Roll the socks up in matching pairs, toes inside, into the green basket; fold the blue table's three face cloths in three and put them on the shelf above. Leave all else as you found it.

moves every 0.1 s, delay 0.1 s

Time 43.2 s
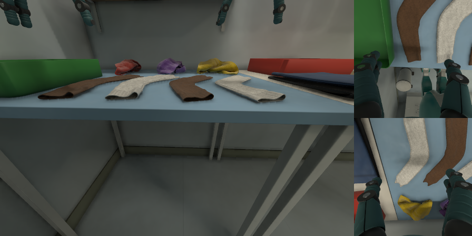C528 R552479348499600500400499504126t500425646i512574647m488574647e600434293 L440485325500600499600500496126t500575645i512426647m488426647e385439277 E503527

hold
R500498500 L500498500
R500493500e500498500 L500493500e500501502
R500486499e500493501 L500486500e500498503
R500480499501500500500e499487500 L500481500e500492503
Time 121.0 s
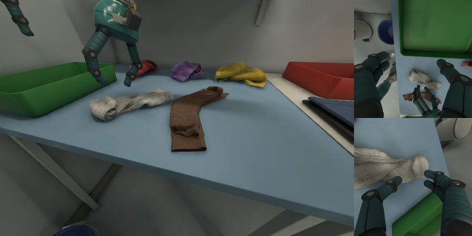C536 R461526324475594475434465434045t500468646i512530647m488530647e549466325 L406502323500600500525500597100t500559646i512442647m488442647e383458254 E480535

R500500500
hold
R500500500500500499500t500496499i500504500m500504500
R498500498502499498500t500492499i500509500m500509500
R496500496504498497500t500492500i500508500m500508500
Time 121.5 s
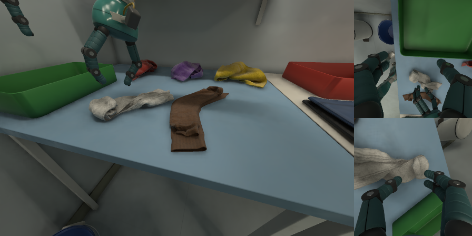C536 R461526324476594476434466433046t500468646i512531647m488531647e548466325 L406502323500600500525500597100t500559646i512442647m488442647e383458254 E480535

R494500493507497494500t500495500
R493500491509496492500
R492501491510497491500
R492502491511497490500
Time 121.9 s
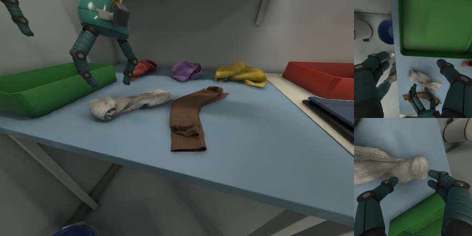C536 R459526322485598484434478428061t500460645i512538647m488539647e542462324 L406502323500600500525500597100t500559646i512442647m488442647e383458254 E480535

R491502491511497490500
R492502491511498491500
R493503491511498491500
R493503491511498491500
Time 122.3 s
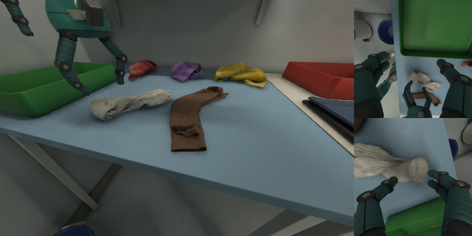C536 R456527318501600502436502423062t500460645i512539647m488539647e527457319 L406503323500600500525500597100t500559646i512442647m488442647e383458254 E480535

R492504491511499491500
R493505492511499491500
R493508492511499491500
R493511492511500491500
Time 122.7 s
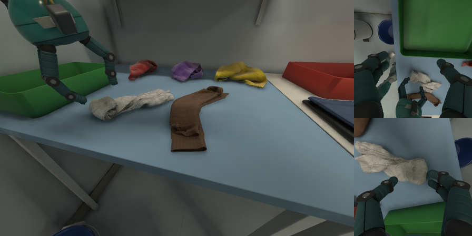C536 R453529315513598517439521424062t500460645i512539647m488539647e518456315 L406502323500600500525500597100t500559646i512442647m488442647e383458254 E480535

R495514493510500492500
R497515495509500493500
R499515498507500494500
R500513500506500496500
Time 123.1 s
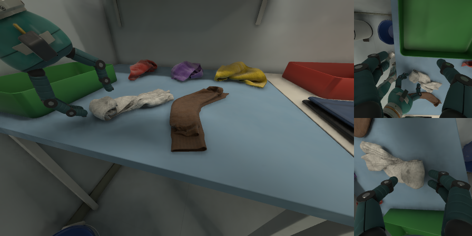C536 R451534313525592531443540428062t500460645i512539647m488539647e506458308 L406502323500600500525500597100t500559646i512442647m488442647e383458254 E480535

R501510501504500497500
R501507501
R501504501
hold
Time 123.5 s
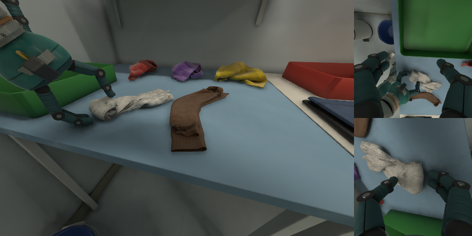C536 R452539313530588536445547431062t500460645i512539647m488539647e503461305 L406502323500600500525500597100t500559646i512442647m488442647e383458254 E480535

hold
R500501500t500504500i500496500m500496500
R500502500t500512500i500488500m500488500
Rt500512500i500488500m500488500
R499501499t500512500i500488500m500488500
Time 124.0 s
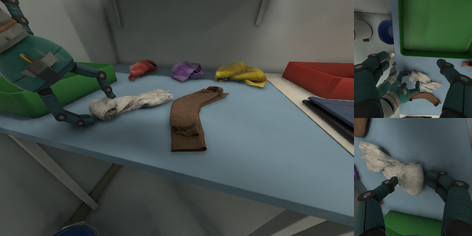C536 R452540313529588536445547431048t500467646i512532647m488532647e503461305 L406503323500600500525500597100t500559646i512442647m488442647e383458254 E480535

R499501499t500512500i500488500m500488500
R500502500t500512500i500488500m500488500
R500502500t500503499i500497499m500497499
R500502500t500508497i500493498m500493498
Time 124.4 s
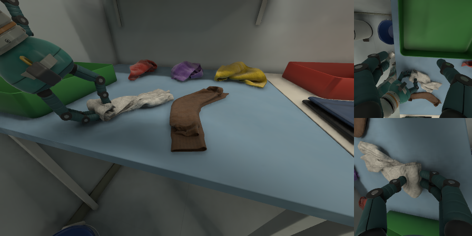C536 R452540313529588536445547431023t500480646i512520647m488520647e503462305 L406502323500600500525500597100t500559646i512442647m488442647e383458254 E480535

Rt500513496i500490497m500490497
R500501500t500513496i500490497m500490497
R499501500m500493498
R499502500t500506498i500494499m500494499
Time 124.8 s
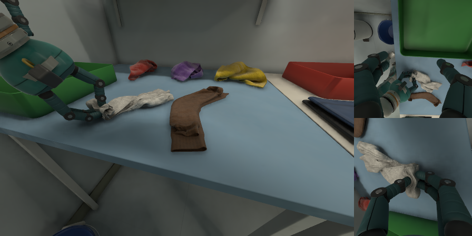C536 R452541313529588536445547431004t500490642i512511644m488512645e502462305 L406502323500600500525500597100t500559646i512442647m488442647e383458254 E480535

R500502500t500505498i500495499
hold
R500501500t500504499i500496499m500496499
R500502500t500502500i500498500m500498499
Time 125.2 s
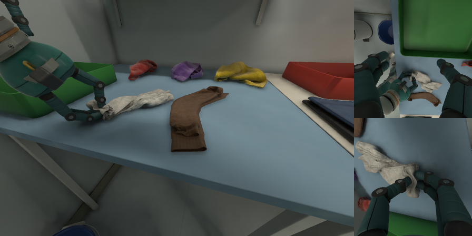C536 R451541313529588536445547431003t500490643i512510645m488511645e502463305 L406502323500600500525500597100t500559646i512442647m488442647e383458254 E480535

R500502499t500500501i500499501m500499500
R500502500i500500501
R500501500498500502500t500500501m500499500
R501500501496501504500m500499500
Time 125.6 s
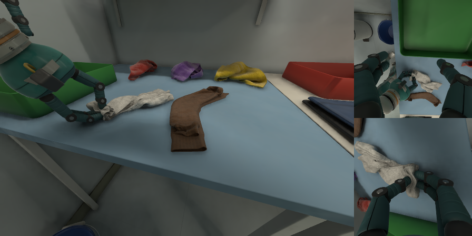C536 R451542313529589536445546431005t500489644i512511646m488511646e503463305 L406502323500600500525500597100t500559646i512442647m488442647e383458254 E480535

R503499503493502506500
R504499504490502508500
R503499504489501509500m500499500e522496516
R503499503489501509500t500499500e523498515
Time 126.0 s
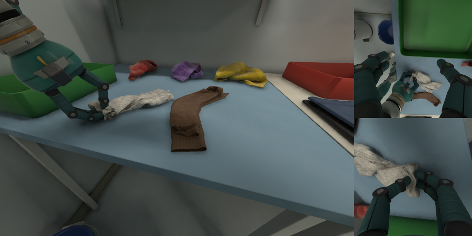C536 R452542314520595525439532428006t500489645i512511646m488512646e511462311 L406503323500600500525500597100t500559646i512442647m488442647e383458254 E480535

R503499503489502509500
R504500504489502509500
R504499504489501509500
R504499504489501509500
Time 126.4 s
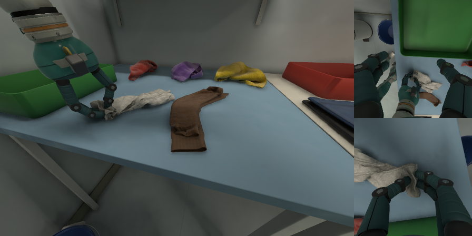C536 R453542315509599511435514426006t500488645i512511646m488512646e519463316 L406503323500600500525500597100t500559646i512442647m488442647e383459254 E480535

R503499504489501510500
R503500503489501510500
R504500503490501509500
R504499503490501509500
